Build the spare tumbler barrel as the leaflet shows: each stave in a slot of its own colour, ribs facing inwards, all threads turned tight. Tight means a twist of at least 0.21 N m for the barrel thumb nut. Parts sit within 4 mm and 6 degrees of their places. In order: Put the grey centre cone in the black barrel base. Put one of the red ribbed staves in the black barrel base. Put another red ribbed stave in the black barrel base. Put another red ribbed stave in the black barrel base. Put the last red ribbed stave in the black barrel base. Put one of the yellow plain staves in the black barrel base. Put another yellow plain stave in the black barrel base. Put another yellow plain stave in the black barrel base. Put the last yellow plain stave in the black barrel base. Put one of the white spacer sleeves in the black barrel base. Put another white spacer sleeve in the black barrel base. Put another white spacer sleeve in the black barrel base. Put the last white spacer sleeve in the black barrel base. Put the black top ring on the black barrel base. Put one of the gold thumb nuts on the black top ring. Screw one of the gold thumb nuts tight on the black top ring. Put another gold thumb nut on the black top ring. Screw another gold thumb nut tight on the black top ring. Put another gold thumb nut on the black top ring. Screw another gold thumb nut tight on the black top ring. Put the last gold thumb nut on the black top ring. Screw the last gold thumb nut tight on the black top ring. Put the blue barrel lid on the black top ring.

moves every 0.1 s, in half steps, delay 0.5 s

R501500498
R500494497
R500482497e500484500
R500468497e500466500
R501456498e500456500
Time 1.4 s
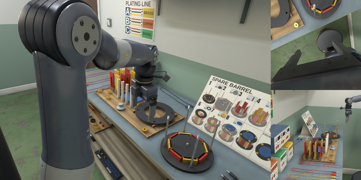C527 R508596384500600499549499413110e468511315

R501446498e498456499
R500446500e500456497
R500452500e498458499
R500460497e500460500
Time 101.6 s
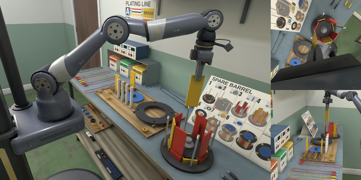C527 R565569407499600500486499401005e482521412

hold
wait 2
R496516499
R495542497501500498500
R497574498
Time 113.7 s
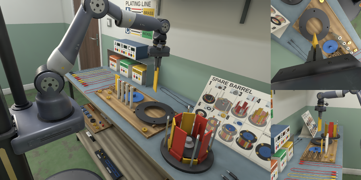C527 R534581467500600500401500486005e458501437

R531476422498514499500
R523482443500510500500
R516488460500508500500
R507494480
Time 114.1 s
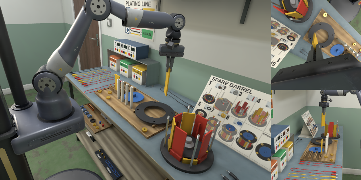C527 R545573443499600500400499503005e462502427

R500496493
hold
hold
hold
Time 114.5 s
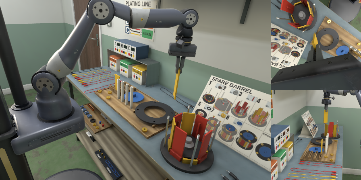C527 R551569427499600500401499512005e467505421

hold
R498498503
R497498505
R496500502
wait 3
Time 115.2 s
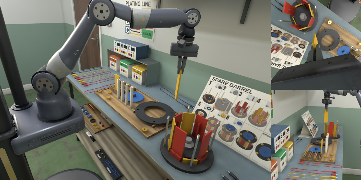C527 R552569426499600500401499513005e468506420

B500493500
B500481500
B500467500
B500454500
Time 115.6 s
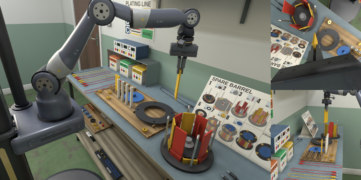C527 R552569426499600500401499513005e468506420

B500445500
B500441500
B500441500
B500444500
B501451500
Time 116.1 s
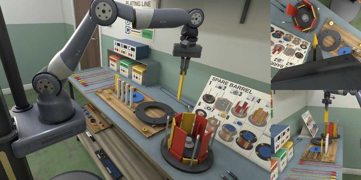C527 R556569421499600499401500513005e472506414

B501462501
B500476500
B500490500
hold
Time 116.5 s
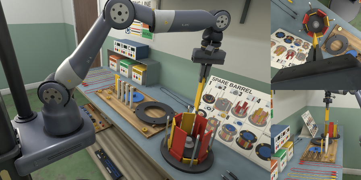C527 R571569400499600500401499513005e487506394

hold
hold
hold
R497518498
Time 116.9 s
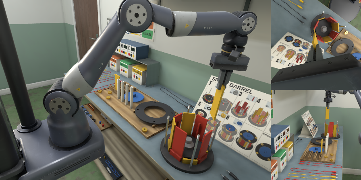C527 R581569387499600500401499513005e497506381

R495542497501500498500
R496572495
R496598495
R497610498
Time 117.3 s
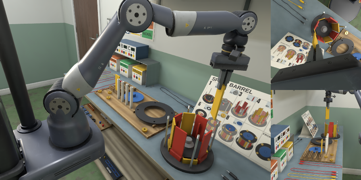C527 R581569387499600500401499513005e497506380

R498608499
R498592499
R498572499
R497548500
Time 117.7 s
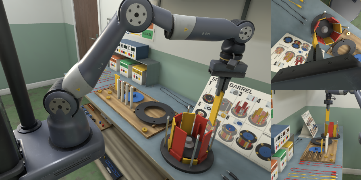C527 R581578386500600500401500513005e498506380

R497530500
R497512500
R498502499
hold
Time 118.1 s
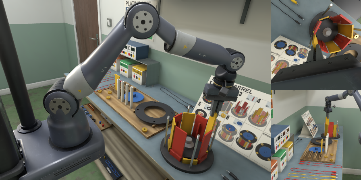C527 R581601386500600500401500513005e503511380

hold
hold
hold
R498500499
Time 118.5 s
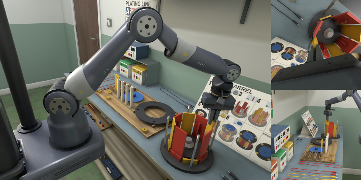C527 R581609386500600500401500513005e505513380

R498502499
R497504500
R497504500502502501500
R498506499
R498508499
R498508499
R497508500
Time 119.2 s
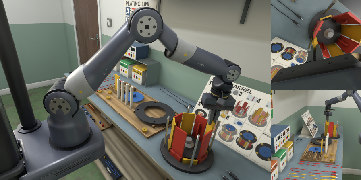C527 R581609386500600500401500513005e505513380

R498508499
R498508499
R498508499
R497510500
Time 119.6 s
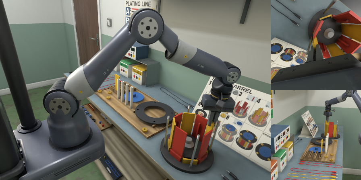C527 R581611386499600501401499514005e506514380

R497510500
R497508500
R498508499
R498508499
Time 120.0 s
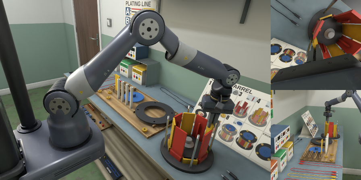C527 R581613386499600501401499514005e506515380

hold
R498498499
hold
hold
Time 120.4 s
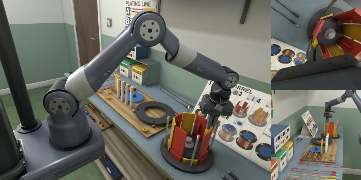C527 R581615386499600501401499514005e507515380

hold
hold
hold
R497498500500500500510
R497498500500500500508
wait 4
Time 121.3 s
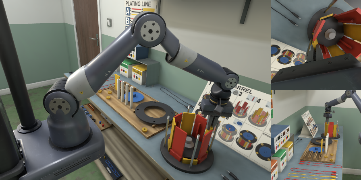C527 R581616386499600501401499514005e508516380

R498480499
R497458500
R495436504
R487426511500498500500
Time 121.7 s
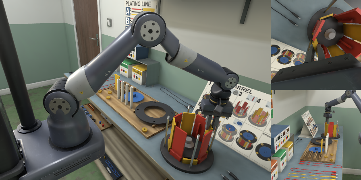C527 R581616386499600501401499514013e508516380

R470434535498492499500
R447452563500488500503
R430474585500486500500
R423490595500486500500
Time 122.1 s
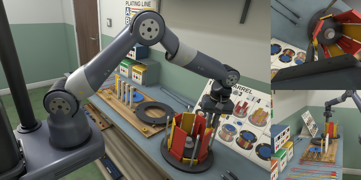C527 R581612386499600501401499514013e506514380

R420498598500484500500
R419498600502484501500
R419500597502484501500
R419500600500484500500
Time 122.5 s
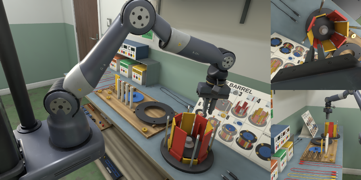C527 R575599394500600501400500509014e498506383

R420502598500484500500
R420504598502484501503
R420506598502484501500
R420506595502484501500
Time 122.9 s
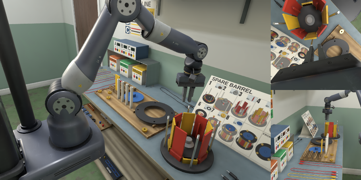C527 R558597415500600500400500497016e487500391

R421506596502484501500
R421506596500484500500
R420508598500484500500
R419508600502484501500
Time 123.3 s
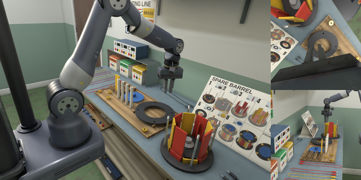C527 R541598437500600500401500485019e478497399

R420506598502484501500
R420506598502484501500
R421506596502484501500
R420506598502482501503
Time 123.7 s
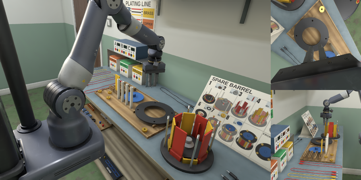C527 R524600458500600500404500473019e472497408

R421506596502484501500
R420506595500484500500
R423506595500484500500
R425506591502484501500
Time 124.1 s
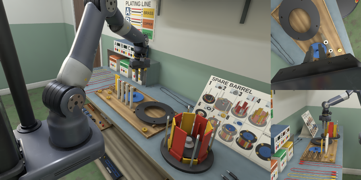C527 R507602480500600500408500462019e467500419

R434510578502486501500
R446514562503490500500
R465520542503494500500
R481520523502496501500
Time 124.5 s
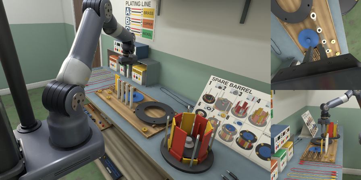C527 R489603502500600499413500450022e461507432

R491512509
R497502500
hold
hold
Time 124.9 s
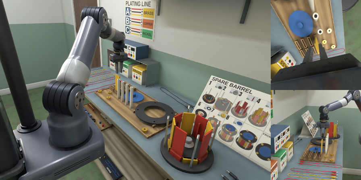C527 R475606519500600499419500442022e456516443

hold
hold
R501498496
R502498494
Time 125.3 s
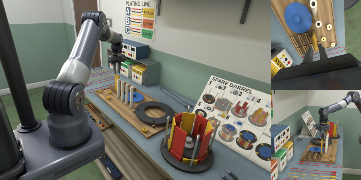C527 R473609523500600500420500440022e455519446

hold
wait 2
R504514498
R506532499
R506538499
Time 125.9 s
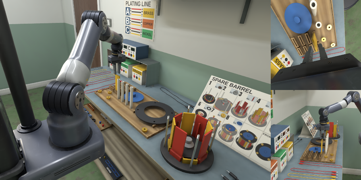C527 R473609522500600500420500440022e455519446

R501532498
R500518497
hold
R500498497
R500498497500500500478
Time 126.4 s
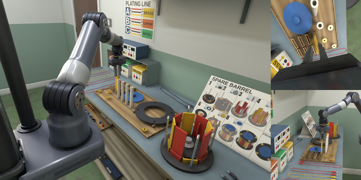C527 R474614523500600500420500440022e456520447

hold
hold
hold
hold
hold
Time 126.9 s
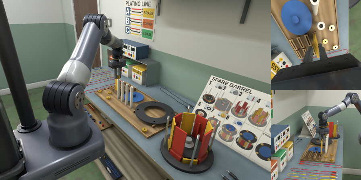C527 R474617523500600500420500440022e456522448

hold
hold
R500478497
R500456497
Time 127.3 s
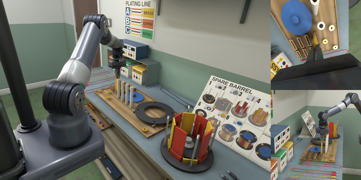C527 R474617523500600500420500440005e456522448

R500436497
R501424496
R503400492
R505384486500498500500
R510380480500496500500
R516386467500494500500
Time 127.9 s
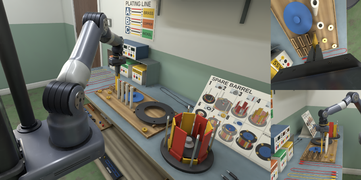C527 R474611523500600500420500440005e456521447

R533414440500492500500
R548446412500488500500
R559472393500484500500
R564486386498484499500
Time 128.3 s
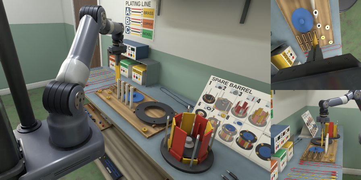C527 R475589521500600500420500440005e455514441

R565490384498484499500
R566490383498482499500
R566492383500482500500
R568492381500482500500
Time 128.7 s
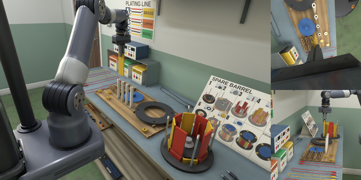C527 R483573507500600501425500434005e456503429

R568492381498484499500
R566490383498484499500
R565490384498482499500
R566492383498482499500
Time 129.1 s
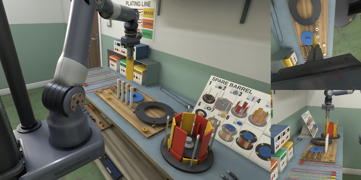C527 R497572482500600500434500425005e457493412

R569492382498482499500
R569492382498482499500
R566492383498484499500
R566492383498484499500
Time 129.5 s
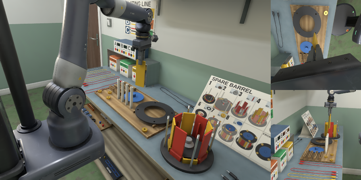C527 R511570457499600501445500417005e457489397

R568492384498482499500
R568494384498482499500
R568496384498484499500
R569498382498484499500
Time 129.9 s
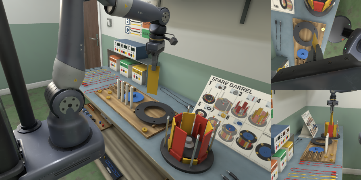C527 R525569432500600501456500410005e457487388

R569502382497482500500
R566504387497482500500
R559504400498486499500
R549504417498488499500
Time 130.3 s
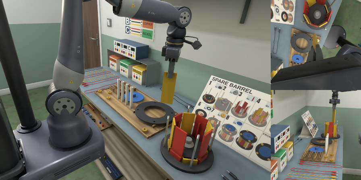C527 R539567406500600501468501405005e460487383

R537502438498490499500
R525502459498494499500
R511500481
hold
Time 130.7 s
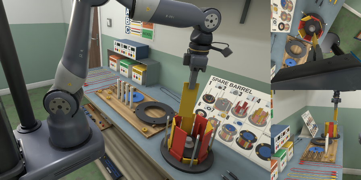C527 R553568382499600500481500402005e470490378

hold
hold
hold
hold
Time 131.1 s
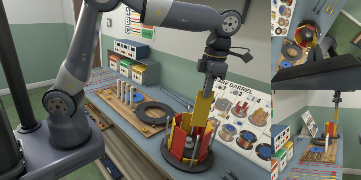C527 R560568370499600500487500401005e477493374

R497500500
R496500502
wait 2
R500498500
R500502500
R498520499
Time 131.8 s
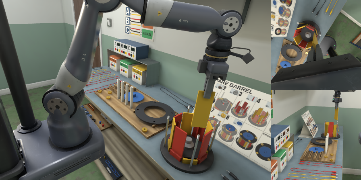C527 R560569370499600499487499401005e478493374

R500542497
R500572497502500501500
R500598500
R500612500
R500610500
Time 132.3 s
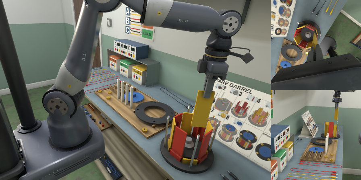C527 R560569370499600500487499401005e477493374

R498590499
R498570499
R498548499
R497530500
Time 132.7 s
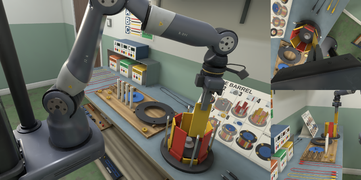C527 R560584370499600500487500401005e482495374

R497512500
hold
hold
R500498500
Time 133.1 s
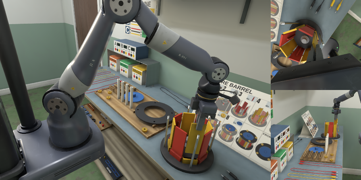C527 R560604370499600500487500401005e490500373

R500500500
hold
R498504499
R498506499
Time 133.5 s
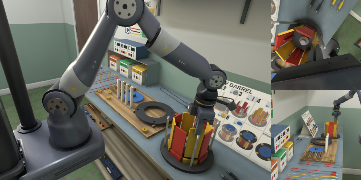C527 R560608370499600500487500401005e491501373

R500506500
R499506502
R497506500
R498508499
R500508500
